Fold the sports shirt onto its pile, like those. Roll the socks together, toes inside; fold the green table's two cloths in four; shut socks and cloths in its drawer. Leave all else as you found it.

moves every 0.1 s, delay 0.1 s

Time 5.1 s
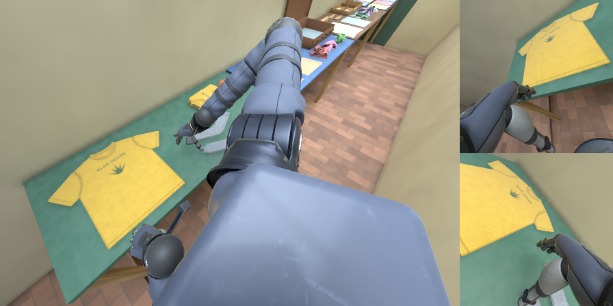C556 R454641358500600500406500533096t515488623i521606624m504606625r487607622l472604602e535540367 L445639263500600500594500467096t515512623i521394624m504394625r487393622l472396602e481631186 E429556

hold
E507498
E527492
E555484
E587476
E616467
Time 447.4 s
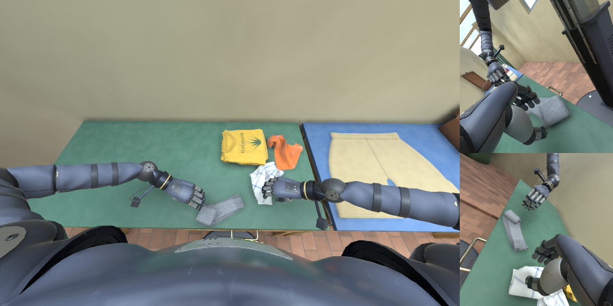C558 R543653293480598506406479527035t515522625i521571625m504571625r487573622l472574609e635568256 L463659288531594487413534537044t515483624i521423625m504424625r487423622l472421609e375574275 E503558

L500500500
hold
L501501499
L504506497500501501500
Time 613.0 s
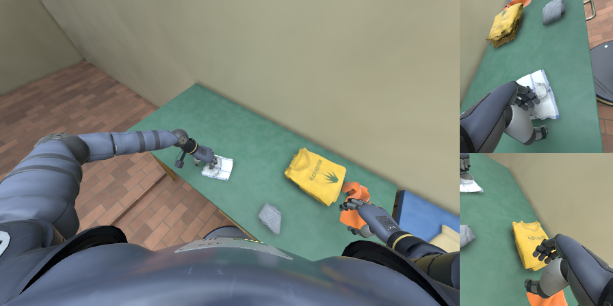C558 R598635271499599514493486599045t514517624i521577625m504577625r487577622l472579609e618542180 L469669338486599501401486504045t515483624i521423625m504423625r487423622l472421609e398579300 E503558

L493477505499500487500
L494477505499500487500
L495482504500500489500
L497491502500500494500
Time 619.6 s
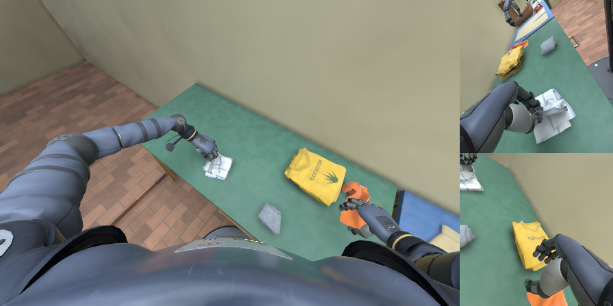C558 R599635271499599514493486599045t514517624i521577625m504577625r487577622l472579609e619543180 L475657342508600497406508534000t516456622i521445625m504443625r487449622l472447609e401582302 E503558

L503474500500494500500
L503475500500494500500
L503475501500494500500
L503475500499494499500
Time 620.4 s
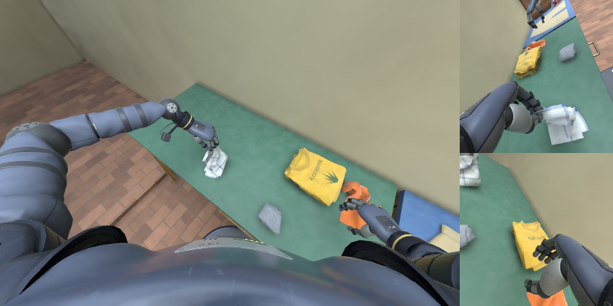C558 R599635271499599514493486599045t514517624i521577625m504577625r487577622l472579609e619542180 L478635342508600499402509518000t516456622i521445625m504443625r487449622l472447609e393570301 E503558

L505471501500490500500
L506467502500487500500
L507465502500486500500
L507465502500486500500e493477499
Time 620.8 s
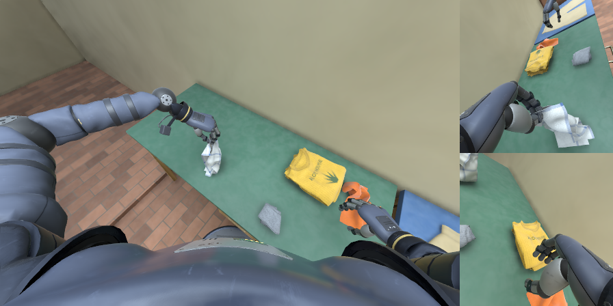C558 R599635271499599514493486599045t514517624i521577625m504577625r487577622l472579609e619542180 L480622342508600500400508502000t516456622i521445625m504443625r487449622l472447609e390564300 E503558

L508465502500486500500
L508465503500485500500
L508465502500485499500
L507465502500485499500
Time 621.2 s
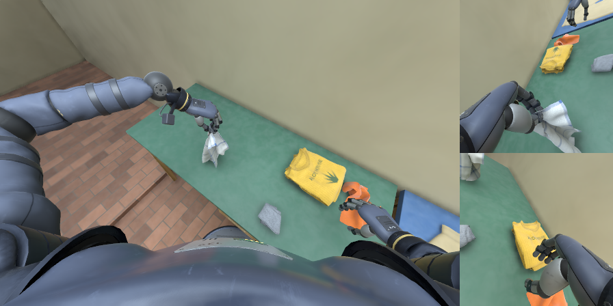C558 R599635271499599514493486599045t514517624i521577625m504577625r487577622l472579609e618542180 L484607344508600502402509480000t516457622i521445625m504443625r487449622l472447609e388555300 E503558

L507464502499486500500t500492497
L507465502499486500500
L508465502500485500500
L508465502500485500500e506477504
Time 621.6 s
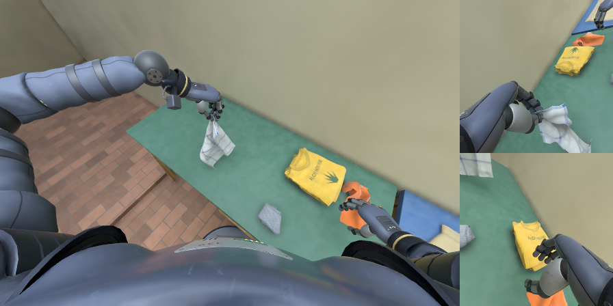C558 R599635271499599514493486599045t514517624i521577625m504577625r487577622l472579609e619542180 L487592345508600503409509460000t516457622i521445625m504443625r487449622l472447609e388548300 E503558

L508464502500485500500e508477505
L508465502500486500500e509478505
L508466502500486500500e510478505
L507468502500486500500
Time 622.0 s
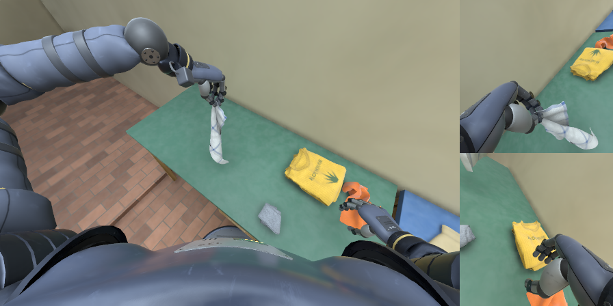C558 R599635271499599514493486599045t514517624i521577625m504577625r487577622l472579609e619542180 L490577346507600505420509441000t516456622i521445625m504443625r487449622l472447609e391538302 E503558

L505479501500491500500
hold
hold
hold
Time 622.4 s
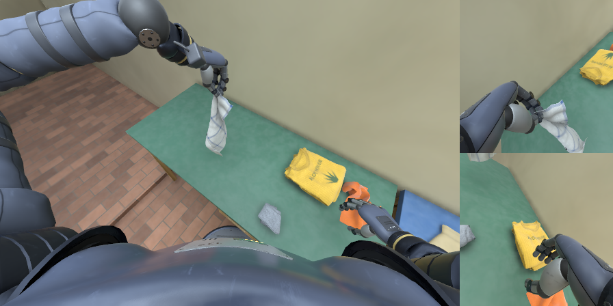C558 R598635272499599514493486599045t514517624i521577625m504577625r487577622l472579609e618542180 L492569346507600506427509433000t516456622i521445625m504443625r487449622l472447609e393532304 E503558

L499500500
hold
B497500498
B488500493
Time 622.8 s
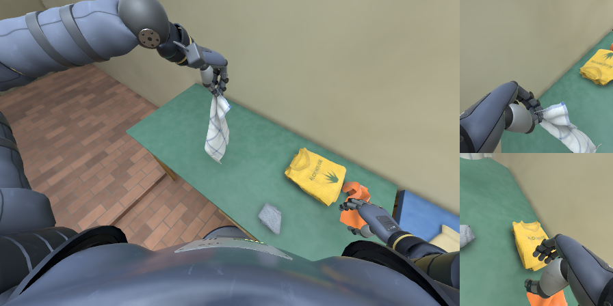C558 R599635271499599514493486599045t514517624i521577625m504577625r487577622l472579609e619542180 L492570346507600506426509433000t516456622i521445625m504443625r487449622l472447609e394533303 E503558

B476500486
B464501480
B454501474
B446501470
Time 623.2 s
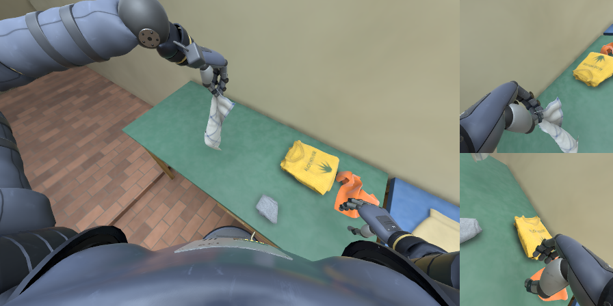C558 R599635271499599514493486599045t514517624i521577625m504577625r487577622l472579609e619542182 L492570346507600506426509433000t516456622i521445625m504443625r487449622l472447609e393532303 E503558

R500499497 L501499497 B440502466
B435502462
B433502463
B434502464
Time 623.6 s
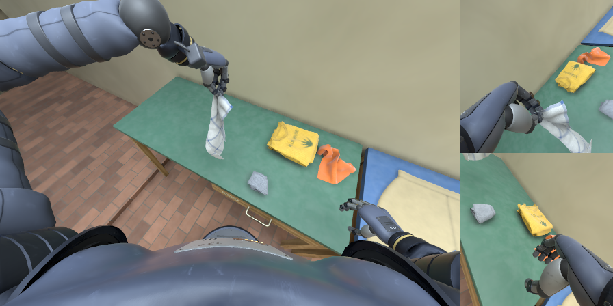C558 R598635271499599514493486599045t514517624i521577625m504577625r487577622l472579609e619542184 L492570346507600506426509433000t516456622i521445625m504443625r487449622l472447609e393532305 E503558

B437502464
B442502467
B449502472
B458501477
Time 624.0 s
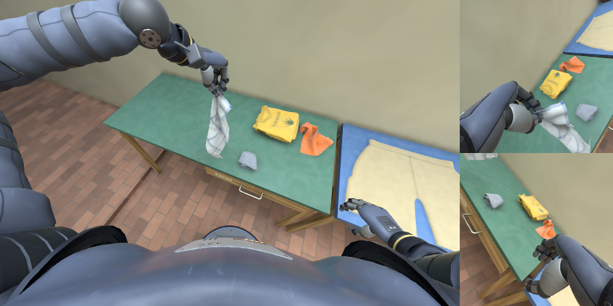C558 R598635272499599515493485599045t514517624i521577625m504577625r487577622l472579609e619542185 L492569346507600506426509433000t516456622i521445625m504443625r487449622l472447609e393533306 E503558

B469501484
R499501503 L498501503 B481501490
R500501504 B493500495
B499500489
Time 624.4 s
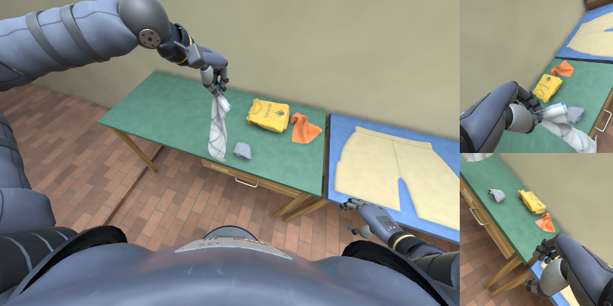C558 R598635272499599515493485599045t514517624i521577625m504577625r487577622l472579609e618542181 L492569346507600507426509433000t516456622i521445625m504443625r487449622l472447609e394533305 E503558

B501500473
R500500500 L502501502 B500500454
R501500497 B500500441
R502500496 B500500435
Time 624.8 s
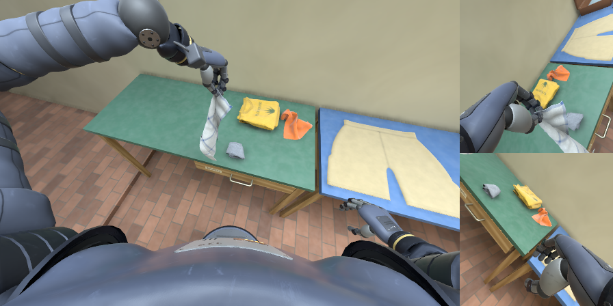C558 R599635271499599514493486599045t514517624i521577625m504577625r487577622l472579609e620542182 L492570346507600506426509433000t516456622i521445625m504443625r487449622l472447609e392533300 E503558

B500500436
B500500443
B500500456
B500501474
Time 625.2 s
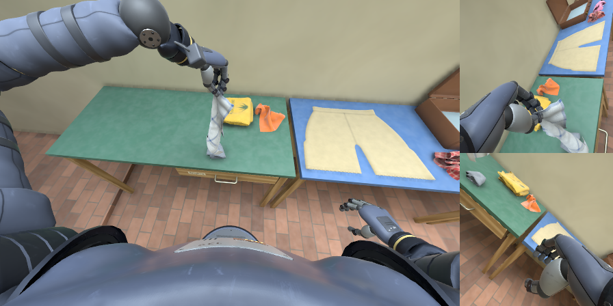C558 R599635271499599514493486599045t514517624i521577625m504577625r487577622l472579609e619542181 L492570346506600506426509433000t516456622i521445625m504443625r487449622l472447609e392533302 E503558

R499500500
R499500501 L498499499
hold
hold
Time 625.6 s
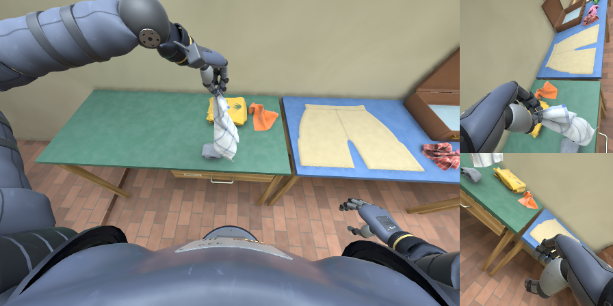C558 R599635272499599514493486599045t514517624i521577625m504577625r487577622l472579609e618542180 L491569346507600506426509433000t516456622i521445625m504443625r487449622l472447609e394533304 E503558

hold
hold
hold
B500500500
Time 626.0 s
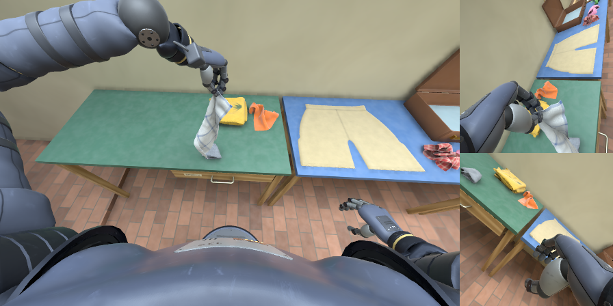C558 R599635272499599514493486599045t514517624i521577625m504577625r487577622l472579609e618542180 L491570346507600506426509433000t516456622i521445625m504443625r487449622l472447609e393533303 E503558

hold
hold
hold
hold
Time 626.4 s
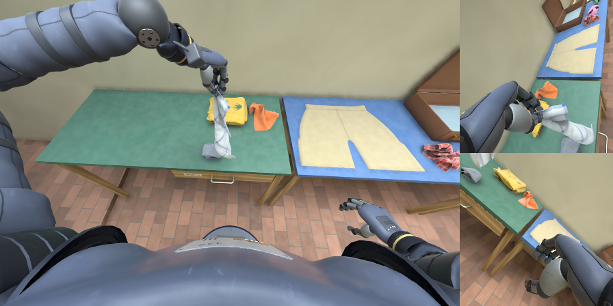C558 R599635271499599514493486599045t514517624i521577625m504577625r487577622l472579609e619542180 L491570346507600506426509433000t516456622i521445625m504443625r487449622l472447609e394533303 E503558

hold
hold
hold
hold
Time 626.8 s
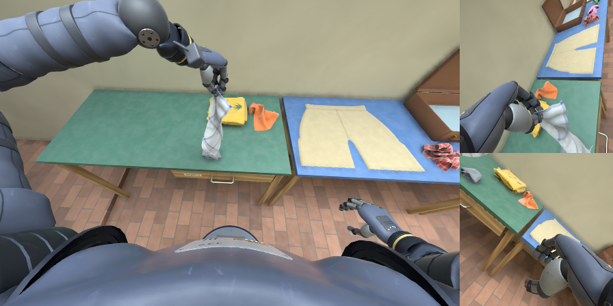C558 R599635272499599514493486599045t514517624i521577625m504577625r487577622l472579609e619542180 L491570346507600506426509433000t516456622i521445625m504443625r487449622l472447609e393533303 E503558

hold
hold
hold
R488498513499501504500t501501500i500499500l500499500
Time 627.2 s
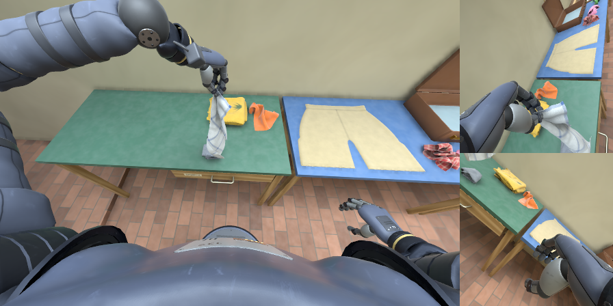C558 R599635272499599514493486599045t514517624i521577625m504577625r487577622l472579609e619542180 L491570346507600506426509433000t516456622i521445625m504443625r487449622l472447609e393533303 E503558

R475495527499502508500i500500501r500499500
R470494533498502509500t501506500i500498500m500498500
R471496533498502509500t500502500l500498500
R471496533498502509500t500505500i500497500r500499500e524521542
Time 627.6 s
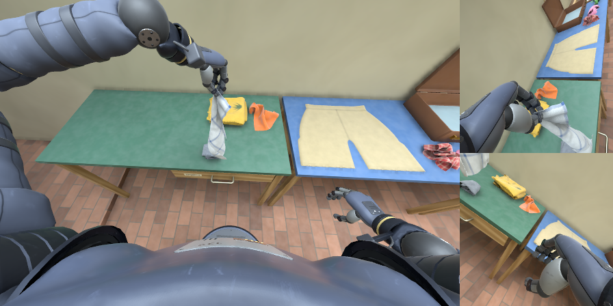C558 R588633282489599512497487599041t515520624i521576626m504576625r488576622l472579609e625548188 L491570346507600506426509433000t516456622i521445625m504443625r487449622l472447609e393533303 E503558

R471495532498502509500t500499500i500499500r500498500e526511553
R470494531498502509500e525502562
R469493531499502509500t500499500i500499500l500499500e521495568
R470494532499503509500m500499500e516493570
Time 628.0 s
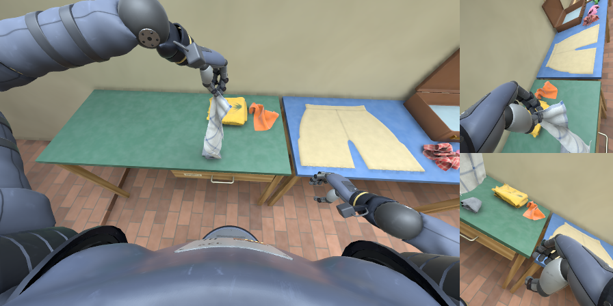C558 R575631296476597510502490600039t515520624i521574625m504575625r488575622l472577609e636553210 L491569346507600506426509433000t516456622i521445625m504443625r487449622l472447609e393533304 E503558

R470495532499503509500r500499500l500498500
R470495532498502509500t500505500i500497500m500498500e501499561
R470494531498502509500t500501500i500499500m500498500r500499500e497504553 Le500500500
R470495531498503509500t500504500i500497500r500499500
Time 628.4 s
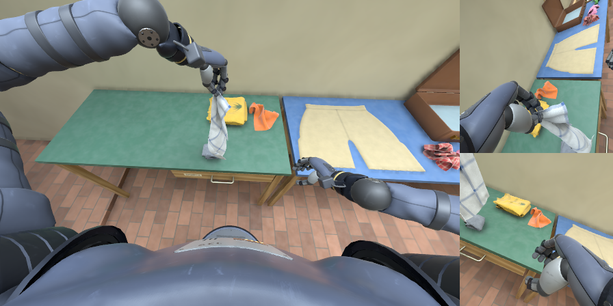C558 R562628309464593508506493600036t515522624i521572625m504573625r488574622l472575609e640551239 L491569346507600506426509433000t516456622i521445625m504443625r487449622l472447609e394532303 E503558

R469495531499503510500t500499500i500499500r500498500l500499500
R470494532499502509500i500500499m500499500r500499500
R470495532499502509500t499500500i500499500r500499500l500498500
R470494532499502509500i500501500m500499500r500499500
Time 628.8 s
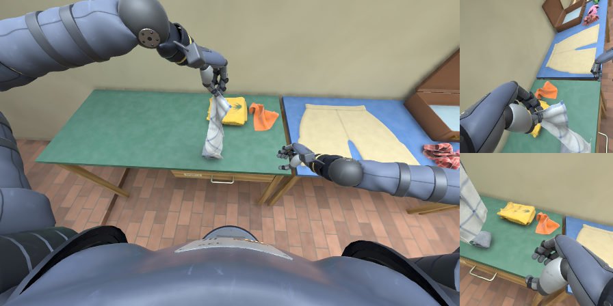C558 R548626323451587508510497599034t515522624i521571625m504572625r488572622l472574609e636554259 L491570346507600506426509433000t516456622i521445625m504443625r487449622l472447609e393533303 E503558

R472495529498502509500t500501500
R483497518499502506500
hold
Ri500499500
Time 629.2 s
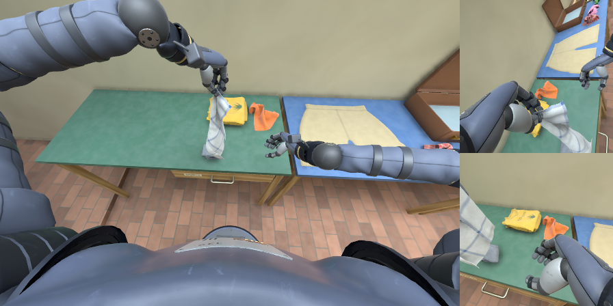C558 R539625332443582507513501599033t515523624i521571625m504571625r488571622l472573609e631556272 L492570346507600506426509433000t516456622i521445625m504443625r487449622l472447609e394533303 E503558

R501499499
hold
hold
hold
